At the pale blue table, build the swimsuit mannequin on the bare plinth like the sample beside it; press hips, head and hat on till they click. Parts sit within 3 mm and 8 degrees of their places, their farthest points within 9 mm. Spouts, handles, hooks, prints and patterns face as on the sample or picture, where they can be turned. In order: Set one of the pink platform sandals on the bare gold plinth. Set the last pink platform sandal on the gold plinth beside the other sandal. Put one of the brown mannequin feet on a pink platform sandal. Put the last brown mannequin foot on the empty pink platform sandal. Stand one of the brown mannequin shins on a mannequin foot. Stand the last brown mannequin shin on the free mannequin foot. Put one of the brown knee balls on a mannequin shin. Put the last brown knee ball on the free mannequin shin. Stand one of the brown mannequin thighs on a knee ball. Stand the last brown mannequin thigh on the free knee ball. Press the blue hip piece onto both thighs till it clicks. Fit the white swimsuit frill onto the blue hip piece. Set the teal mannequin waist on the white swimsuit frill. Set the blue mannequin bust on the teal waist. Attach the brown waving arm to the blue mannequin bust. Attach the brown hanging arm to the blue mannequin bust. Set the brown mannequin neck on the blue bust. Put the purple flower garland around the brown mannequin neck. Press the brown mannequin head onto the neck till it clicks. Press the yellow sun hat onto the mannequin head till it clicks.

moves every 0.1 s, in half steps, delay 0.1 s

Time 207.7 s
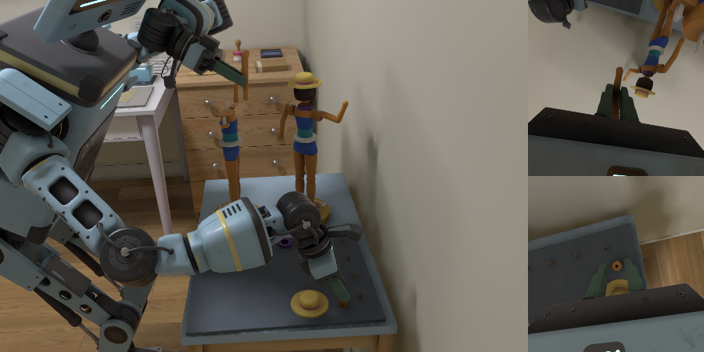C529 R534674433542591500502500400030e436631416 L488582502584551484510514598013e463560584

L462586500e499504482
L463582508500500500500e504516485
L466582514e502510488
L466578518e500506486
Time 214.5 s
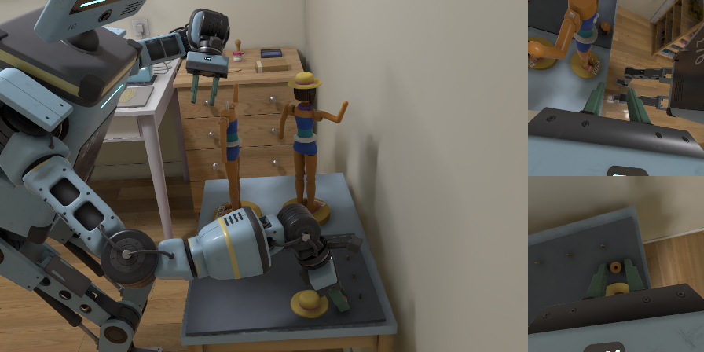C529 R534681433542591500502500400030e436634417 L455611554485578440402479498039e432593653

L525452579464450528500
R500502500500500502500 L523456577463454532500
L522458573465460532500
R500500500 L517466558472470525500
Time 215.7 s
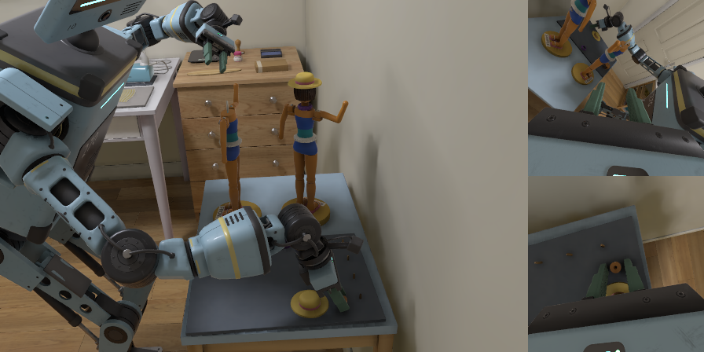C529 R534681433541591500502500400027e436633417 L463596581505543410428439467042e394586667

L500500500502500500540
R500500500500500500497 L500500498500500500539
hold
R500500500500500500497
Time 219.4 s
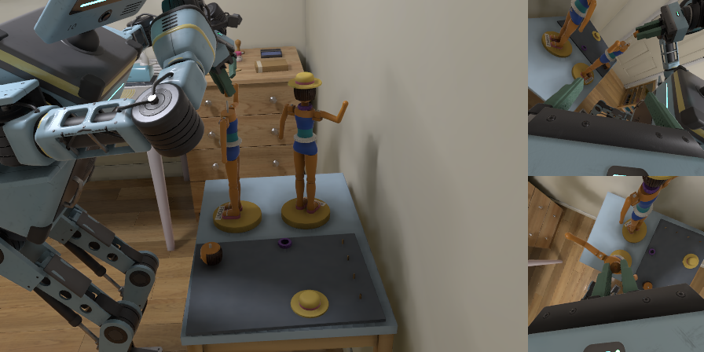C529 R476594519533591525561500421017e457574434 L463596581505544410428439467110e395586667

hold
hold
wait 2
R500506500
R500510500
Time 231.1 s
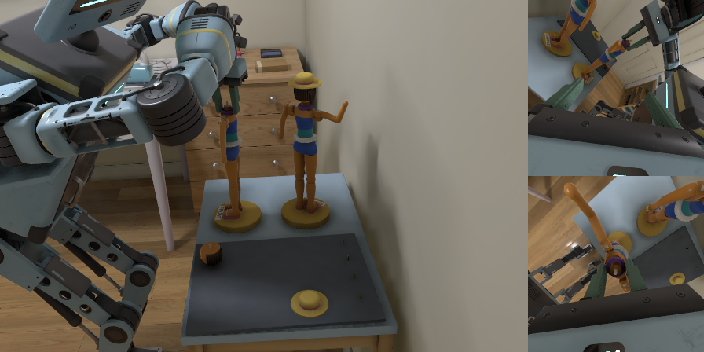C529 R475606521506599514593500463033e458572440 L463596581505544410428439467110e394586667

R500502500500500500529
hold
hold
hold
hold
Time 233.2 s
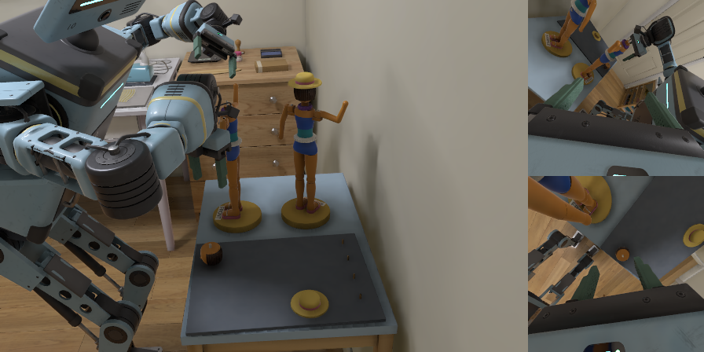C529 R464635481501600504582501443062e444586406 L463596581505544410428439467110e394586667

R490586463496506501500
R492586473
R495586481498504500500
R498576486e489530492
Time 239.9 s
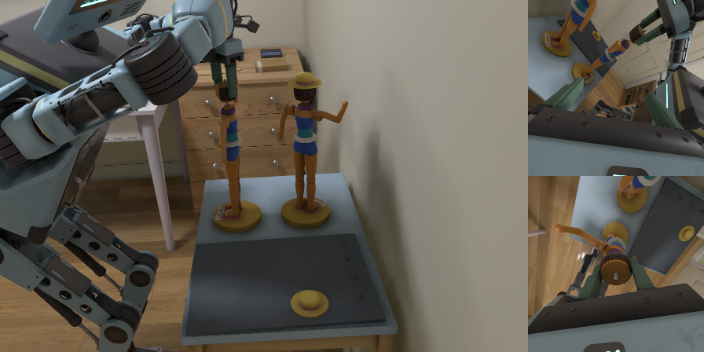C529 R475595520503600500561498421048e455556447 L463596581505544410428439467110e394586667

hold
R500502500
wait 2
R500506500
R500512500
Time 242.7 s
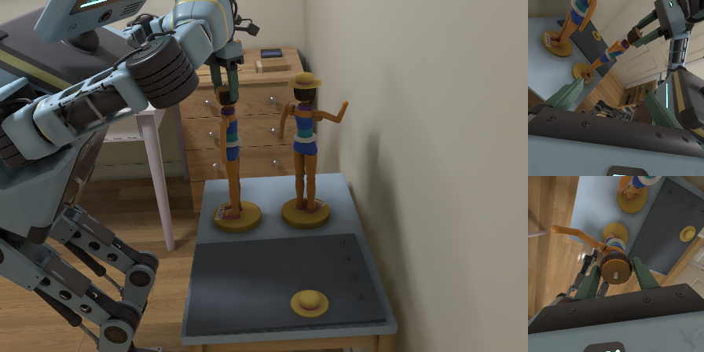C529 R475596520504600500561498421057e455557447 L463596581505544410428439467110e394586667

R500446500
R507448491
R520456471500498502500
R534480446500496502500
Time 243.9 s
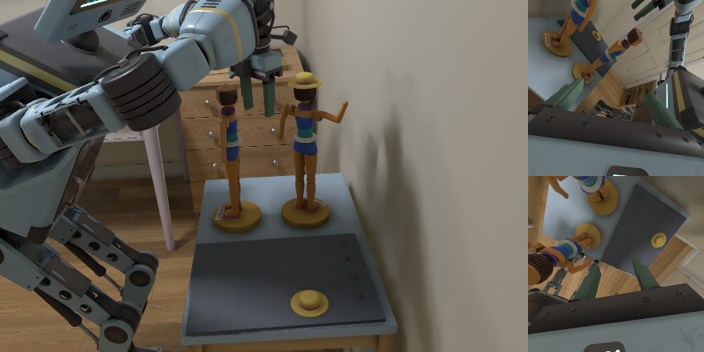C529 R496596486502600501568500426057e450560426 L463596581505544410428439467110e394586667

R543546412500496500500e487530457
R537552417500496500500e488530461
R531564426e488530465
R526574435500498500500
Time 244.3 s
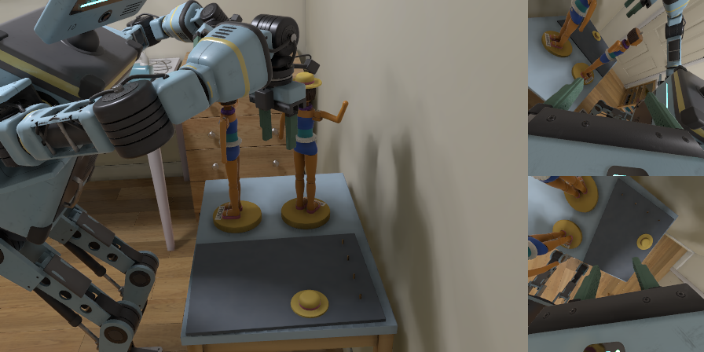C529 R505606467501600501570500429057e448567417 L463595581505544410428439467110e394586667

R523580442
R520582450500498500500
R517586455
R514586459
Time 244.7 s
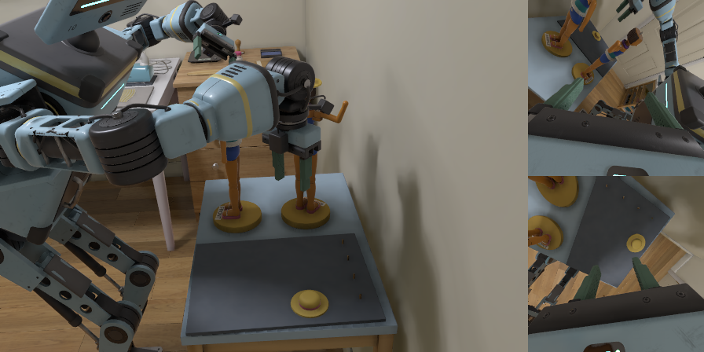C529 R510623455501600501571500430057e446576411 L463596581505544410428439467110e394587667

R512586462
R512586464
R513586466
R511586468
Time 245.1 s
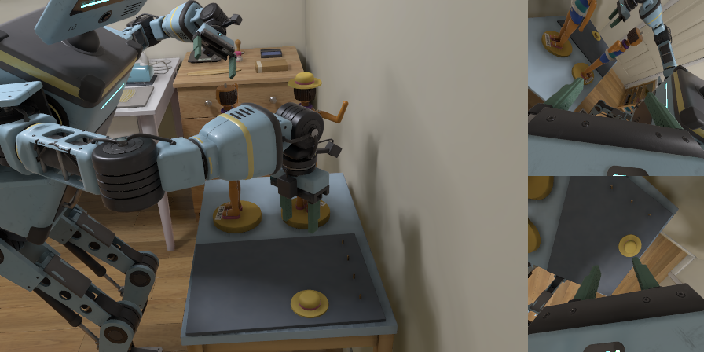C529 R513642446500600501572500430057e445586408 L463596581505544410428439467110e394587667

R509586470
R509584470
R508580474e503530508
R506570477
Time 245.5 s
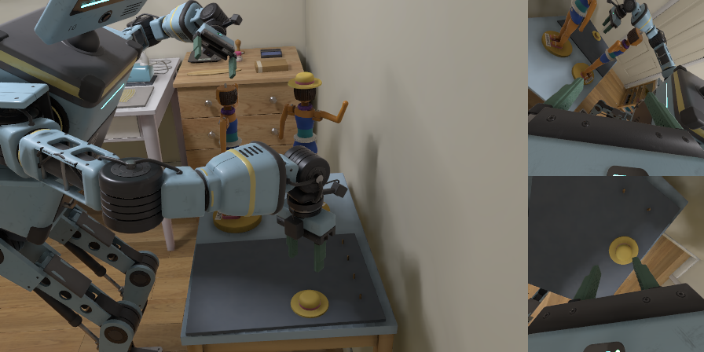C529 R515661439500600501572500430057e445595408 L463596581505544410428439467110e394587667

R507556483
R504540487
hold
R500502498
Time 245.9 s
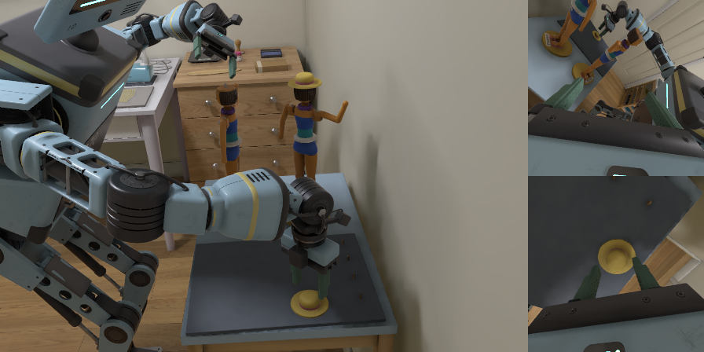C529 R516673435500600501572500430057e446600410 L463596581505544410428439467110e394586667

R500498500500498500500
R500500500
hold
hold
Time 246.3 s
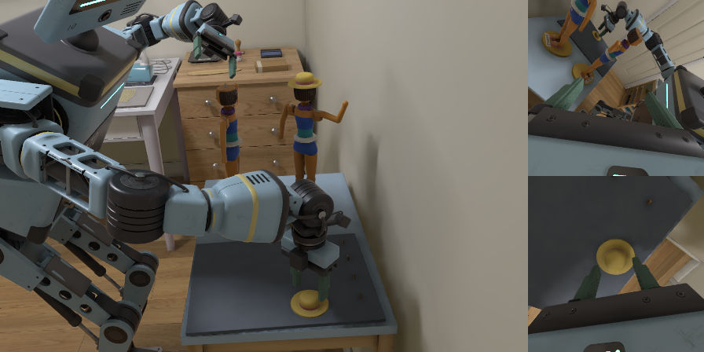C529 R516674435500600501572500431057e446600410 L463596581505544410428439467110e394586667

R500510502
R500522502
R500530500
R500530500
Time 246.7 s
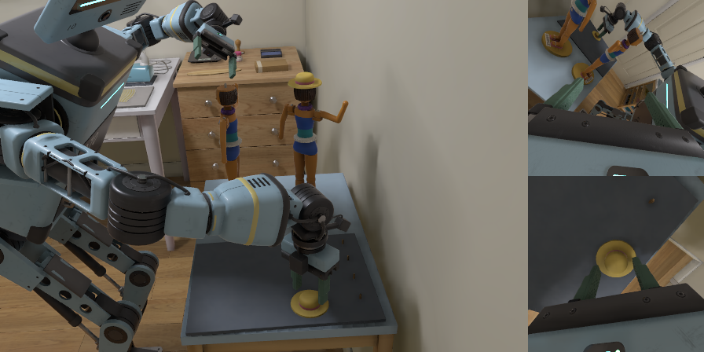C529 R517677435500600501572500431057e446601411 L463596581505544410428439467110e394586667

R498524500
R500514500
hold
hold
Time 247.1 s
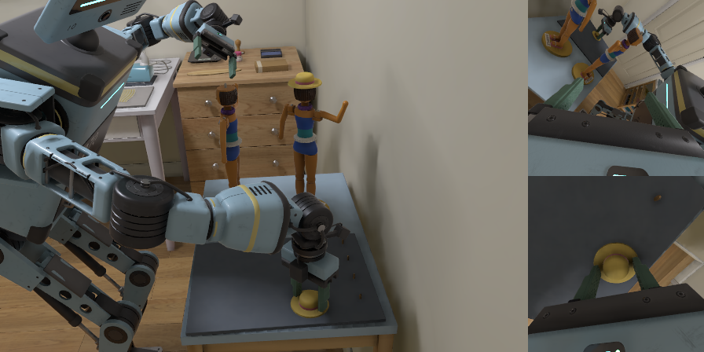C529 R516681435500600501572500431057e446604412 L463596581505544410428439467110e394586667

hold
R500500498498500500496
hold
R500500500500500500496
R500500500500500500496
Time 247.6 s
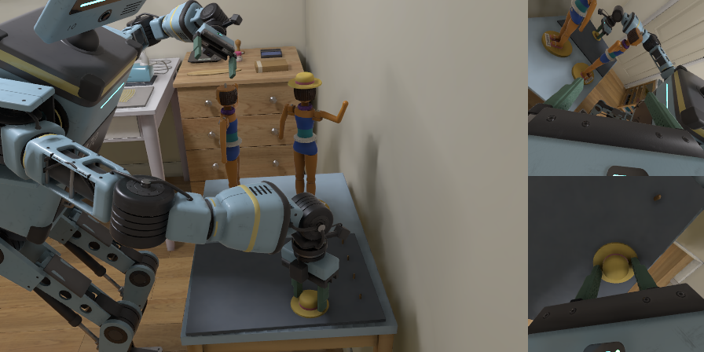C529 R516681435500600500572500431053e446604412 L463596581505544410428439467110e394586667

hold
R500502500500500500496
hold
R500500500500500500496
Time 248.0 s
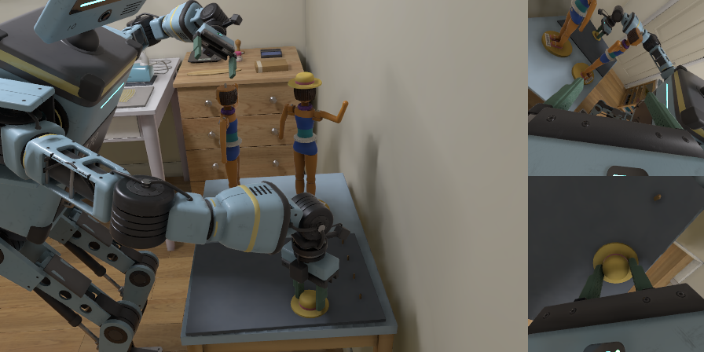C529 R516681435500600500572500431045e446604412 L463596581505544410428439467110e394586667

hold
R500500500500500500496
hold
R500500500500500500496
R500488500
R500468500
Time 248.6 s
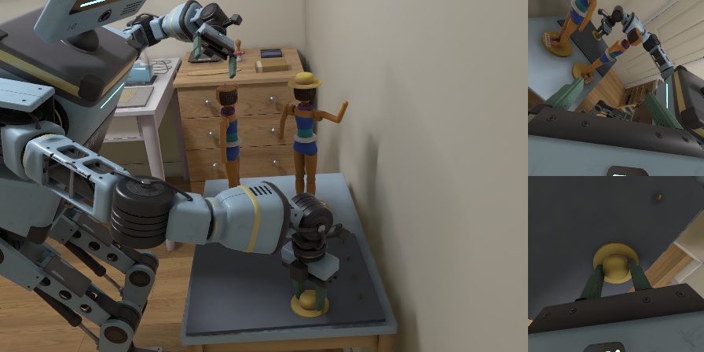C529 R516681435500600500572500431043e446604412 L463596581505544410428439467110e394586667

R500444500
R500420502e495456485
R499404504e495448485
R497398507e494450487
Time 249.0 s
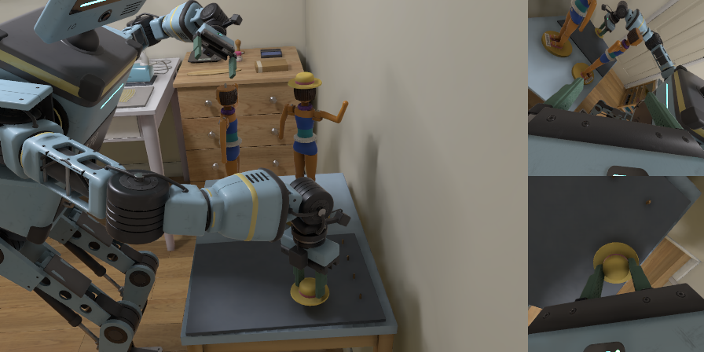C529 R516670435501600500572499431043e445599409 L463596581505544410428439467110e394586667

R496396511e494454491
R494394515500502500500e495454493
R489396522e500456498
R486398527500502502500e498452502
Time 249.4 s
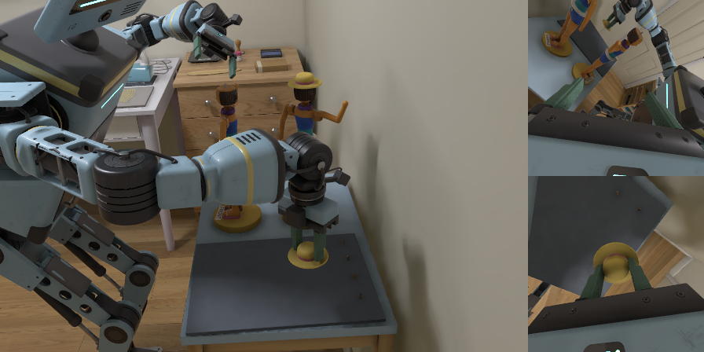C529 R516648437501600500572499430043e444588407 L463596581505544410428439467110e394586667

R483400535
R482404541
R477410546500502500500
R474412553
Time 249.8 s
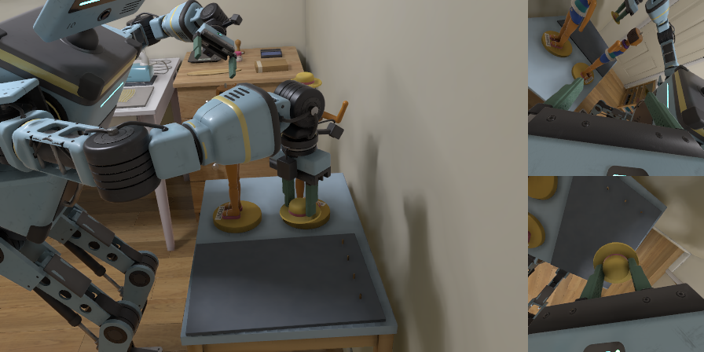C529 R512626444501600500571500430043e444578408 L463596581505544410428439467110e394586667

R469418562500502502500e505456521
R468422568500504502500
R467428570
R463432575500504500500
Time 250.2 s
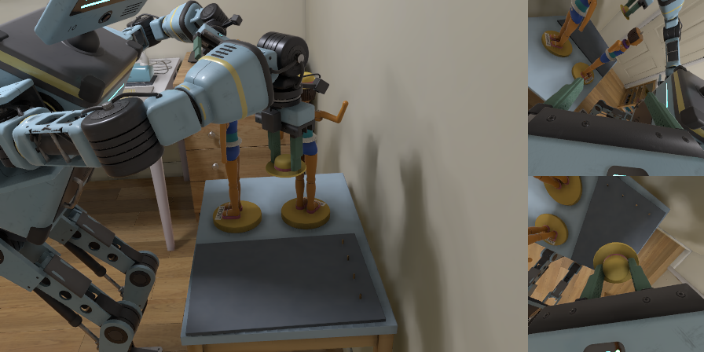C529 R506608457500600500569500428043e446570412 L463596581505544410428439467110e394587667

R460444579500504500500e510460535
R461448585e504446540
R459452588502504500500e503448542
R457458588e507462545
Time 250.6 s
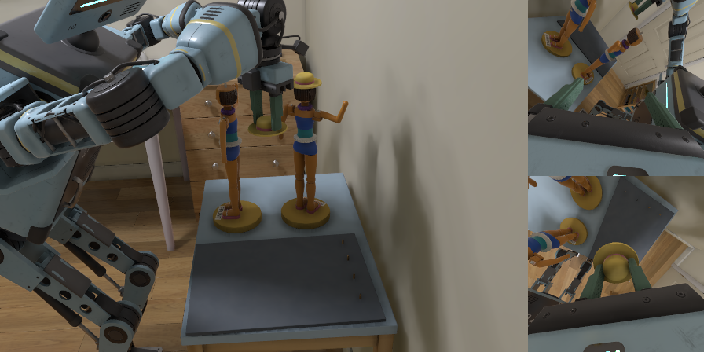C529 R498594474501600500568500427043e447560420 L463595581505544410428439467110e394586667

R455464588500504502500e510470551
R456468590500504502500e511470557
R456472592500504500500e509472559
R454474594502504500500e508474562
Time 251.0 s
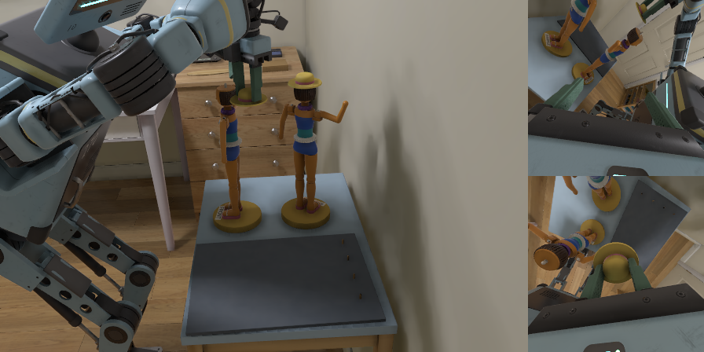C529 R488586494500600500565500424043e449552431 L463596581505544410428439467110e394586667

R456484592500504500500e506478564
R459490588500504500500e504480562
R465502572e504488550
R477514546502502500500e505498530
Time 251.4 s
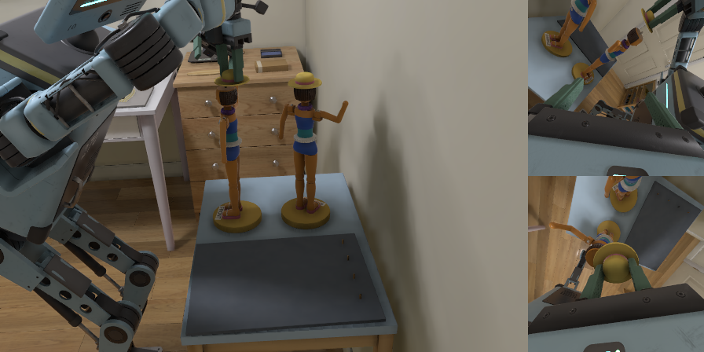C529 R478582514501600500563500422043e450547445 L463596581505544410428439467110e394586667

R487516522
R497508509
R500502502
hold
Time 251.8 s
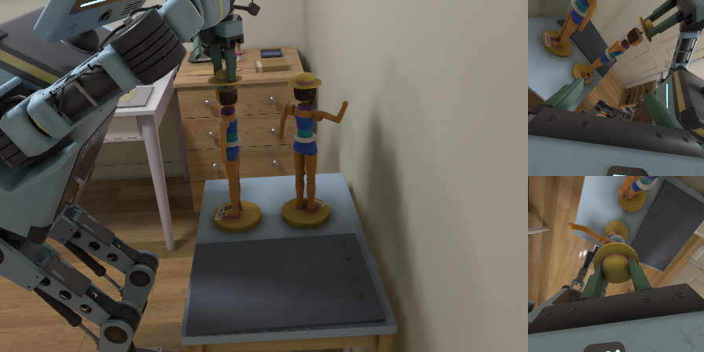C529 R475584520501600501562500422043e451547449 L463596581505544410428439467110e394586667

hold
hold
R500504500
R500510500
R500512500498500500500
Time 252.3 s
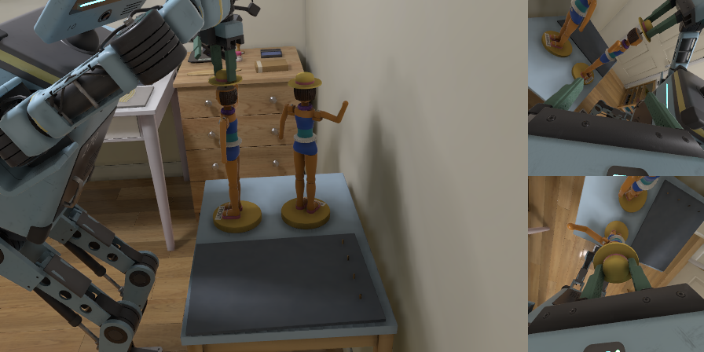C529 R475585521501600501562500422043e451547449 L463596581505544410428439467110e394586667

R500512500
R500512500
R500512500
R500508500
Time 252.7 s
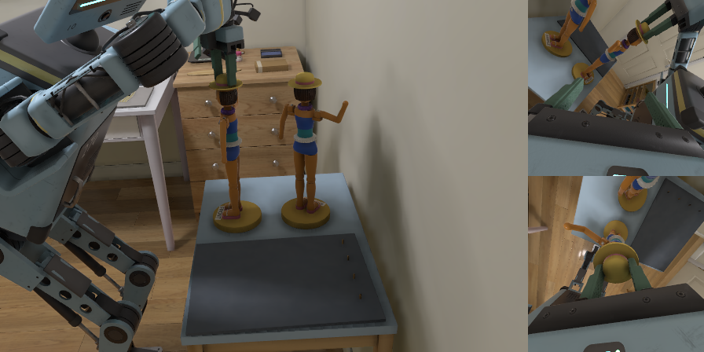C529 R475587520501600500562500422043e452548449 L463596581505544410428439467110e394586667

hold
hold
R500506500
R500512500
R500516500
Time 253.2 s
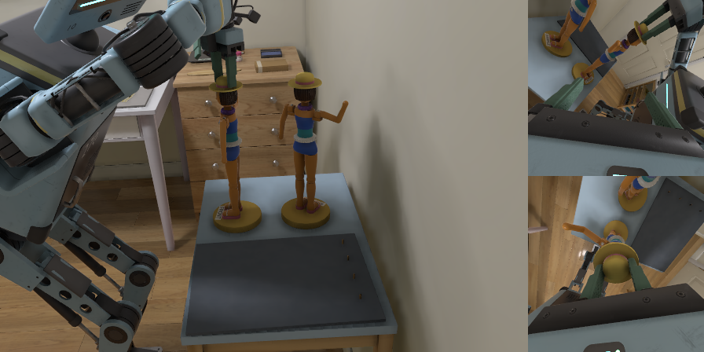C529 R475588520501600500562500422043e452549448 L463596581505544410428439467110e394586667

R500520500
R500526500
R500530500
hold
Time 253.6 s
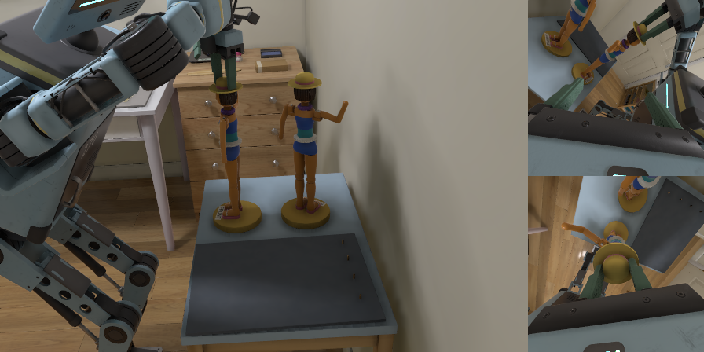C529 R475589520502600501562500422043e452549448 L462595581505544410428439467110e394586667

hold
R500520500
R500512500
R500504500
R500496500
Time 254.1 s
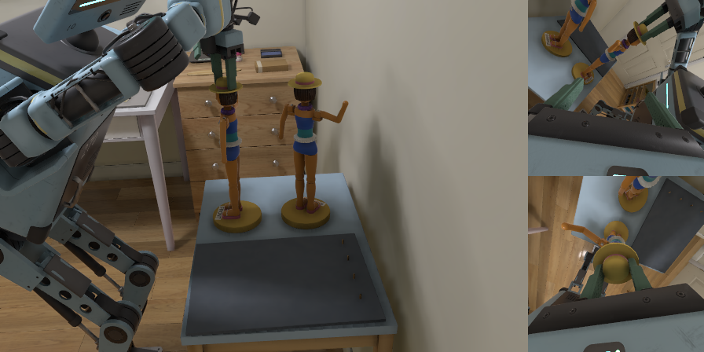C529 R475589520501600501562500422043e452550448 L463596581505544410428439467110e394586667

hold
hold
hold
R500496500500500500525
hold
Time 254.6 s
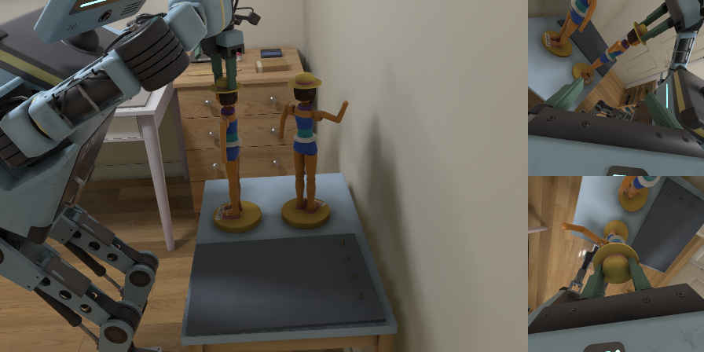C529 R475589520501600500562500422043e452550448 L463596581505544410428439467110e394586667

R500496500
hold
R500492500
R500474500e491482506
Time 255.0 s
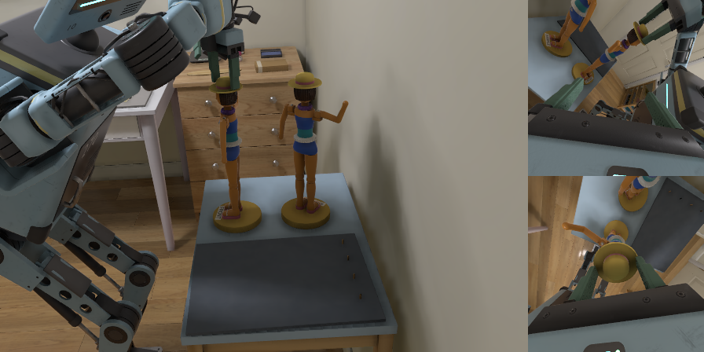C529 R475589520501600500563500422068e452549448 L463596581505544410428439467110e394586667

R492462491
R481460471
R467470447
R454484428
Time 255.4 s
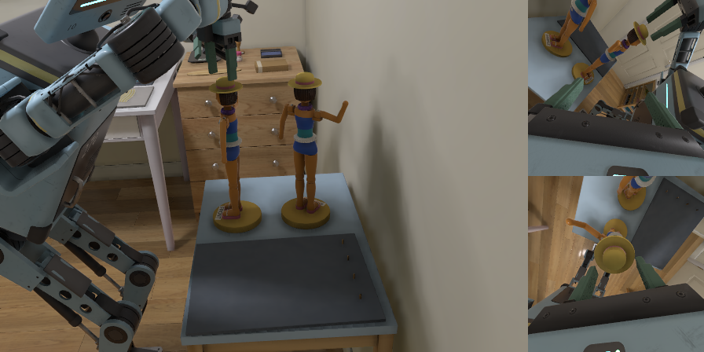C529 R473582518501600500562500422068e450546446 L463596581505544410428439467110e394586667

R449494419e472498415
R446498417e466500414
R454498426
R465498445
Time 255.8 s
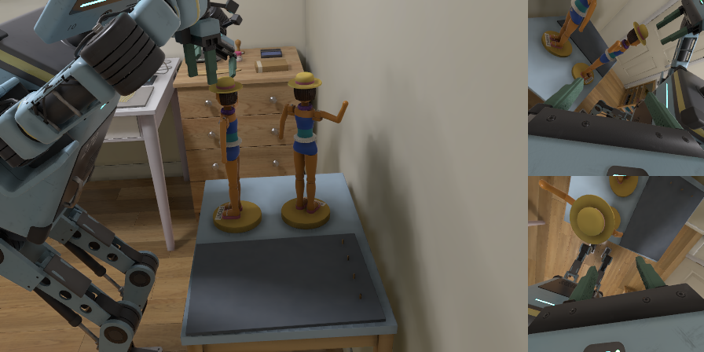C529 R463580501501600501562500422068e444545429 L463596581505544410428439467110e394586667

R479498467
R492500487
hold
hold
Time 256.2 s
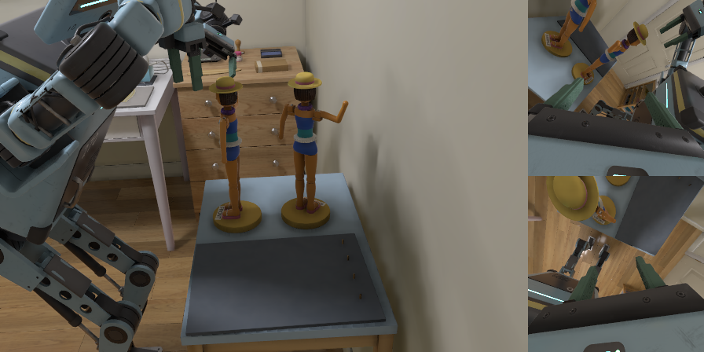C529 R457579493501600501562500422068e440546421 L463596581505544410428439467110e394586667

hold
R503502483502498500496
R508504472508490499500
R517510491521474495496
